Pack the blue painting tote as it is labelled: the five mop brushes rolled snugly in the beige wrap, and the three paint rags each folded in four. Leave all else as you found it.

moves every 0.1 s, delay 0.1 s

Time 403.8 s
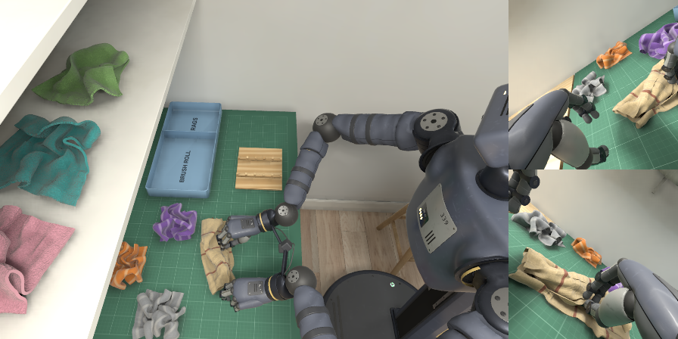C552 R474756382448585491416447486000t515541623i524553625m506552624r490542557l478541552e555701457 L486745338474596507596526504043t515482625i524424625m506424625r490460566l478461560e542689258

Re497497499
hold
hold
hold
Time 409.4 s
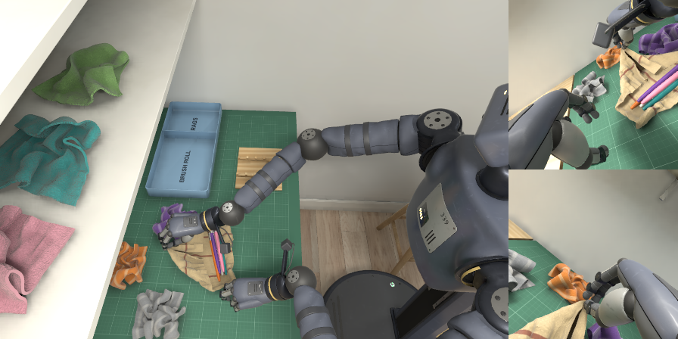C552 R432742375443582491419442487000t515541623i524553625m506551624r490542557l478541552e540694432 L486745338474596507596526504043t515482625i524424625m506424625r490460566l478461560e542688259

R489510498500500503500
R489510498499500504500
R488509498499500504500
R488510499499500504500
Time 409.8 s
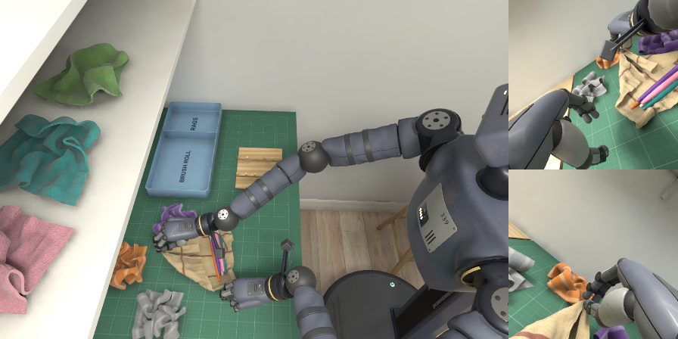C552 R427746374439579490422438487000t515541623i524553625m506551624r490542557l478541552e540699423 L486745338474596507596526504043t515482625i524424625m506424625r490460566l478461560e542688259

R490509498
R495507499500500502500
hold
hold
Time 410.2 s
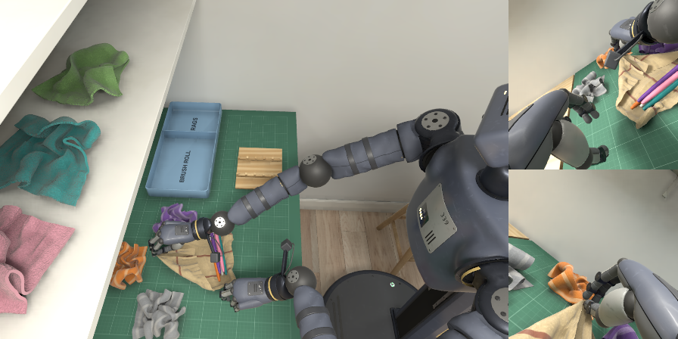C552 R423750373437577489424436487000t515541623i524553625m506551624r490542557l478541552e541701413 L486745338474596507596526504043t515482625i524424625m506424625r490460566l478461560e542688259

hold
hold
hold
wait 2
R500500500
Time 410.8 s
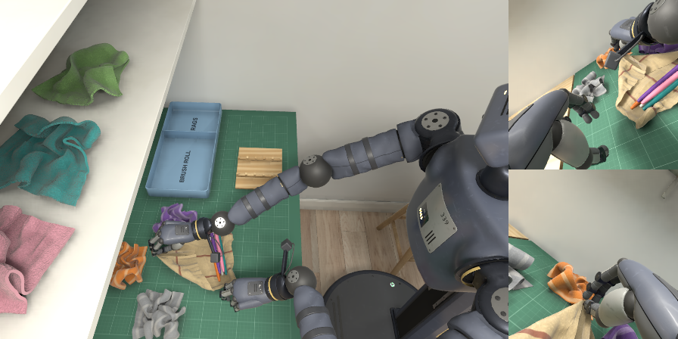C552 R423749374436576489425435487000t515541623i524553625m506551624r490542557l478541552e541702413 L486745338474596507596526504043t515482625i524424625m506424625r490460566l478461560e542688259

hold
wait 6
Rt500501500i499499500m500501500r500500502l500500502
Rt500497501i500503500m500504501r500499504l501498503
R501500500t500494501i500505500m500507501r500498507l500499504
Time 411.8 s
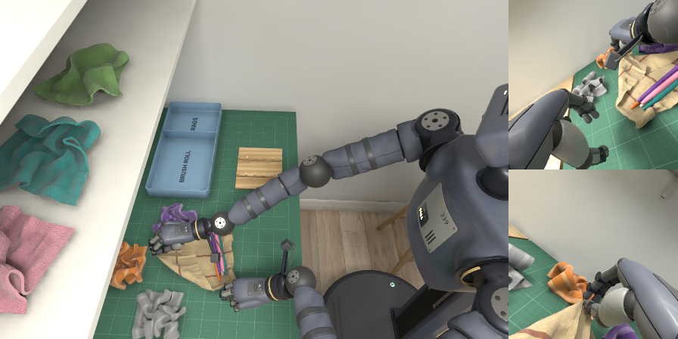C552 R423749374436576489425435487000t515541623i524554625m506552624r490542557l478541552e541702412 L486745338474596507596526504043t515482625i524424625m506424625r490460566l478461560e542688259

Rt500493501i500505500r500498506
Rt500495501r500499505l500500502
Rt500496500i500504500m500504500r500500502l500500502
Rt500497500r500500502
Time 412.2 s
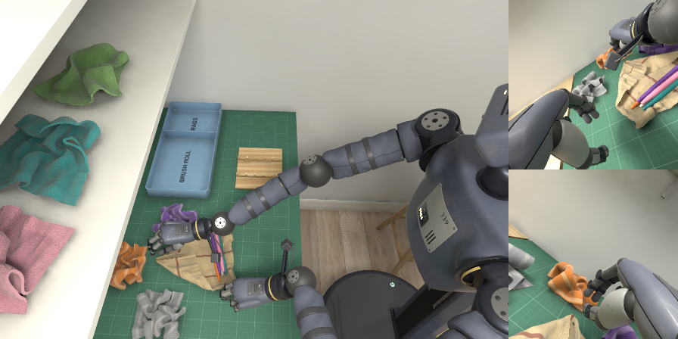C552 R423749374436576489425435487008t515535624i523558625m506558625r490540565l478540556e541702413 L486745338474596507596526504043t515482625i524424625m506424625r490460566l478461560e542688259

Rt500498500r500500501l500500502
R501500500
Rt500497500i500503500m500503500l501500501
R500501500l501500501
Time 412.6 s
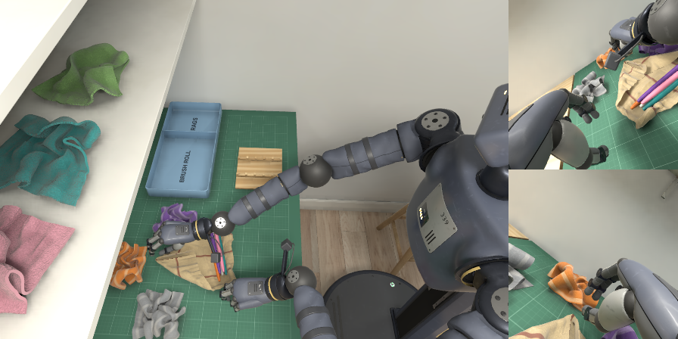C552 R423749373436576489425435487014t515532624i524561625m506561625r490540566l478540558e541702413 L486745338474596507596526504043t515482625i524424625m506424625r490460566l478461560e542688259

Rt500496500i500504500m500504500
R501500499t500497500m500503500l500499501
Rt500496500i500503500m500503500
R505493502500501497500
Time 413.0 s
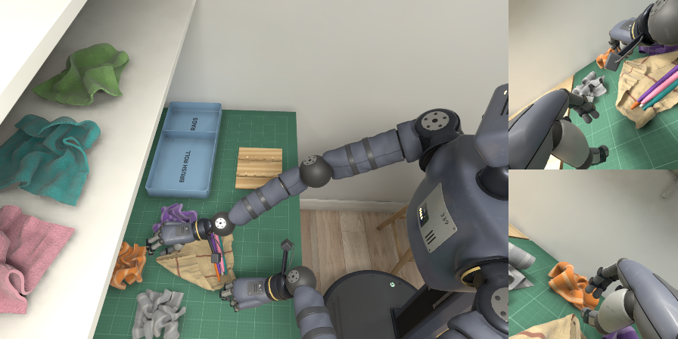C552 R424750373436576489425435487021t515529624i524565625m506565625r490540566l479540559e541702413 L486745338474596507596526504043t515482625i524424625m506424625r490460566l478461560e542688259

R511484503501500495500i500502500m500502500
R514479505501500494500t500498500i500502500m500502500
R516479505501500493500i500503500m500503500
R520483506501499492500
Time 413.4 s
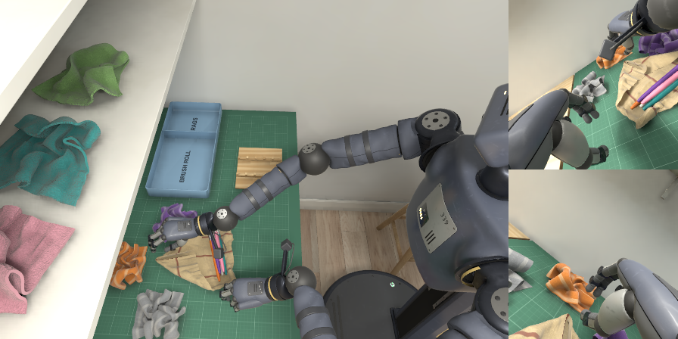C552 R428744375441580491421440487027t515526624i524568625m506568625r490540566l478539560e540699424 L486745338474596507596526504043t515482625i524424625m506424625r490460566l478461560e542688259

R525487508502499491500t501498500m500502500
R531492512501500492500
R535497515501500492500t500498500i500501500m500501500e509487537
R537501517501499492500e511488536
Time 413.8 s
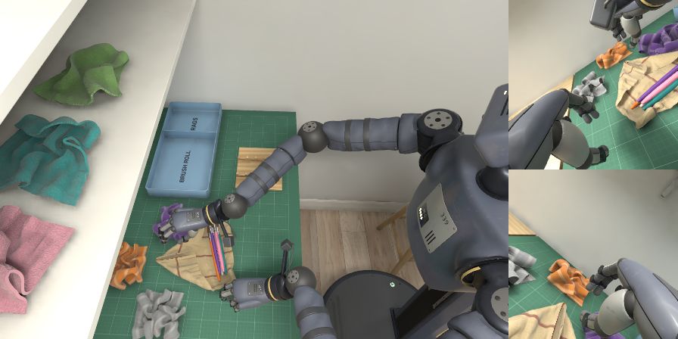C552 R439739378450586492415450486031t515524624i524570625m506570625r490540566l478539560e541691439 L486746338474596508596526504043t515482625i524424625m506424625r490460566l478461560e542688258

R537501517501499493500t500498500i500502500m500502500e513489534
R538501517501499493500
R537500517501499493500t500498500i500502500
R537501516501499493500
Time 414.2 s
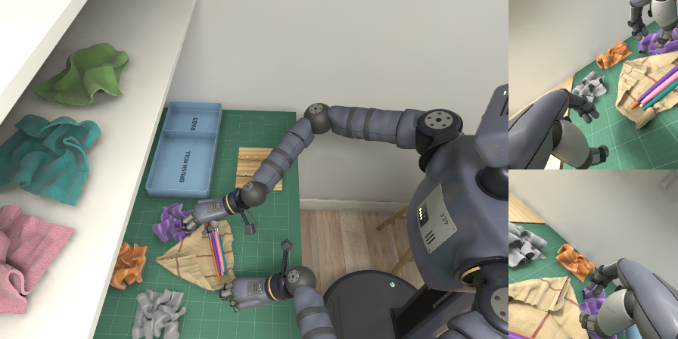C552 R456739386460591493410459484035t515522624i524572625m506572625r490540566l478539560e547687454 L486745338474596507596526504043t515482625i524424625m506424625r490460566l478461560e542689258

R537501516501499492500t500498500m500501500
R537501517501500492500i500501500e516489524
R537501517501500493500i500502500m500502500e516489522
R537501516501499493500e517490521
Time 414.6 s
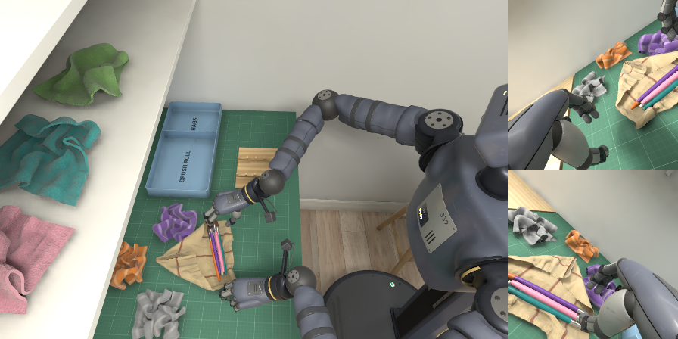C552 R472740393470595495406470482038t515520624i524573625m506573625r490540566l478539560e554684466 L486745338474596507596526504043t515482625i524424625m506424625r490460566l478461560e542689258

R536501516501499493500e518491520
R525500512501499495500
R510500505
R501500500
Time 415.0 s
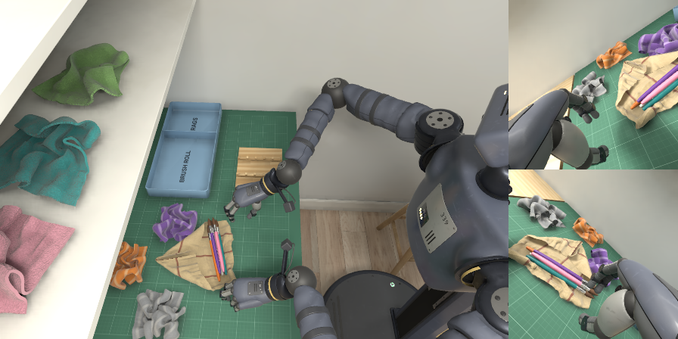C552 R487741399479598496404478481039t515520624i524575625m506574625r490540566l478539560e562680474 L486745338474596507596526504043t515482625i524424625m506424625r490460566l478461560e542689258

hold
hold
hold
R496501501499507498500t500498500i500501500m500501500
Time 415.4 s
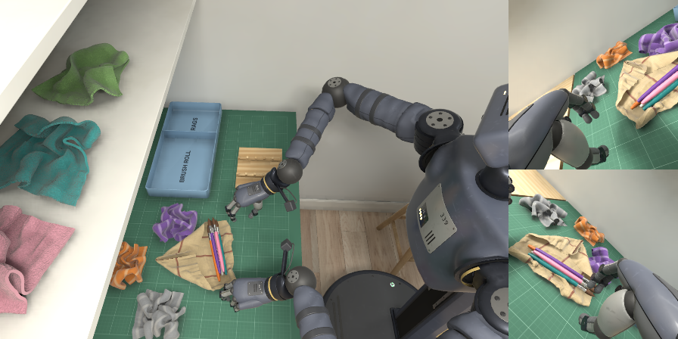C552 R488741399479598496404479481040t515520624i524575625m506574625r490540566l478539560e562680474 L486746338474596507596526504043t515482625i524424625m506424625r490460566l478461560e542689258

R491501501497514495500t500496500i500503500m500503500
R489502500497517494500
R490502501497517495500t500496500i500503500m500504500
R491502501497517495500
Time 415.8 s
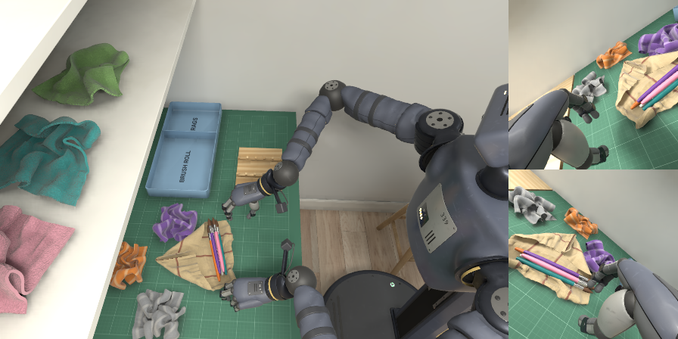C552 R485741400484599496401484497045t515517624i524577625m507577625r490540566l478539560e558681471 L486745338474596507596526504043t515482625i524424625m506424625r490460566l478461560e542689259

R490501502497517495500t500497500i500503500m500503500
R490501502497517494500e487499486
R490501501497516494500t500497500i500503500m500503500
R489501501497516495500
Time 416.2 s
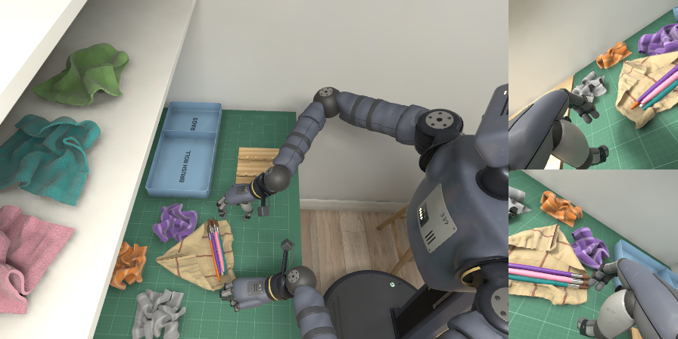C552 R481742401491599494403493523051t515514624i524580625m507580625r490540566l478539560e553683465 L486745338474596507596526504043t515482625i524424625m506424625r490460566l478461560e542689259

R490501501497517495500t500497500i500503500m500503500
R491502502497517495500
R490502502497516495500t501497500i500503500m500503500
R490502501497516495500
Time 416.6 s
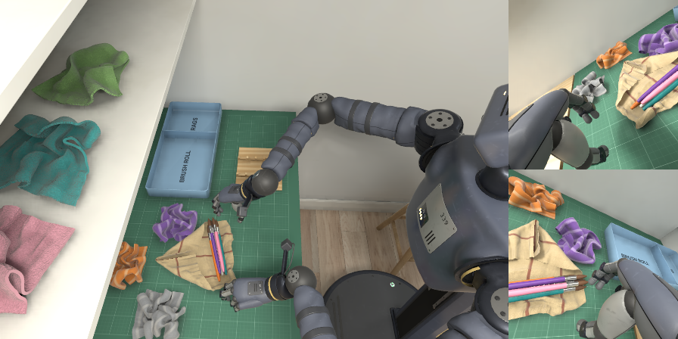C552 R477743401497600490412502547057t514511624i524583625m507583625r490540566l478539560e549684459 L486745338474596507596526504043t515482625i524424625m506424625r490460566l478461560e542689258

R490501501497517495500t500497500i500503500m500503500
R491501502497517495500t500497500e490500483
R490501502497516495500t500497500i500503500m500503500e491498484
R490501502497516495500t500497500e491499483
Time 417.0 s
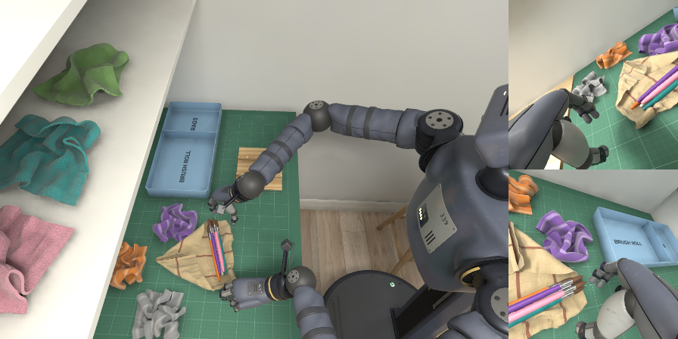C552 R473744401502599486427511567063t515508624i524586625m507586625r490540566l478539560e545685452 L486745338474596507596526504043t515482625i524424625m506424625r490460566l478461560e542689258

R490502502497516494500t500497500i500503500m500503500
R490502502497517495500
R490501502497517495500t500497500i500503500m500503500
R491502502497516495500
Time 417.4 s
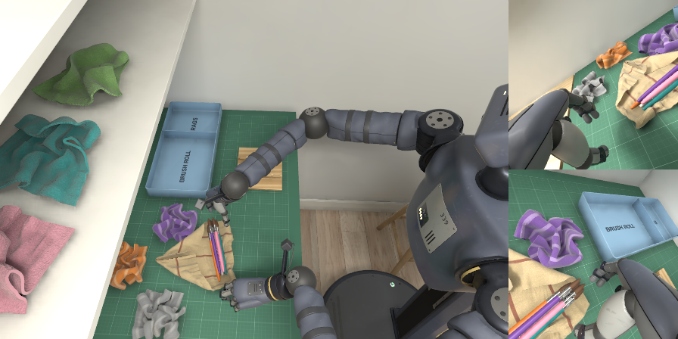C552 R468744402506598480447520582069t515505624i524589625m507589625r490540566l478539560e541685444 L486745338474596507596526504043t515482625i524424625m506424625r490460566l478461560e542689258

R492502501497516495500t500497500i500503500m500502500
R493505501497514495500m500502500
R494507501498512497500
R496510500499508498500
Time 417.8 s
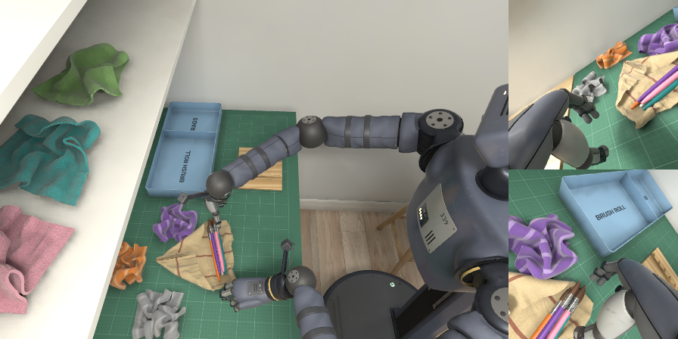C552 R465745403508596473469528591074t515502624i524592625m507591625r490540566l478539560e538685435 L486745338474596507596526504043t515482625i524424625m506424625r490460566l478461560e542689259

R498511499
R499512499500501500500
R500513499500501501500
R500513499
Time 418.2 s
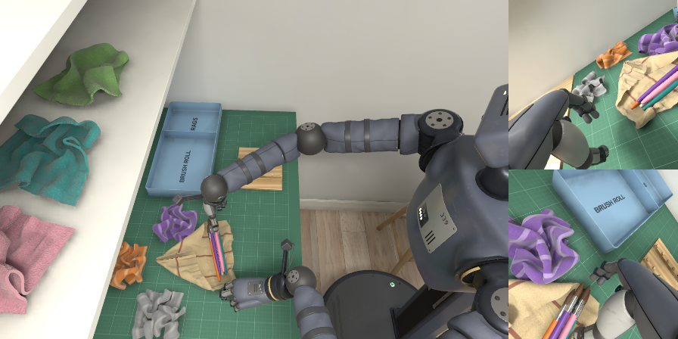C552 R463750402508596472476529593075t515502624i524592625m507592625r490540566l478539560e537687430 L486745338474596507596526504043t515482625i524424625m506424625r490460566l478461560e542689259

R500512499500501500500
R500508500
hold
hold
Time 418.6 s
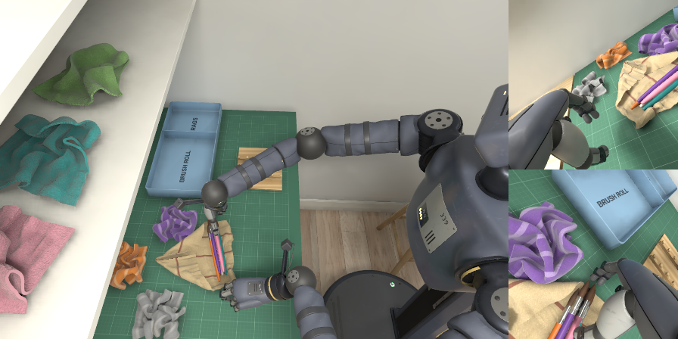C552 R463755402507596471478529593075t515502624i524592625m507592625r490540566l478539560e537689428 L486745338474596507596526504043t515482625i524424625m506424625r490460566l478461560e542689258

hold
R500499500
hold
hold
R500499500
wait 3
R501500498
R501500496
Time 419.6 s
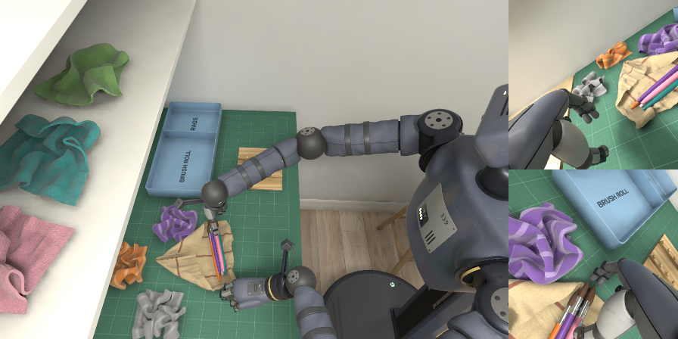C552 R463755402507596472478529593075t515502624i524592625m507592625r490540566l478539560e537689428 L486745338474596507596526504043t515482625i524424625m506424625r490460566l478461560e542689258

R501500495
R501500496
R501500496
R501500496
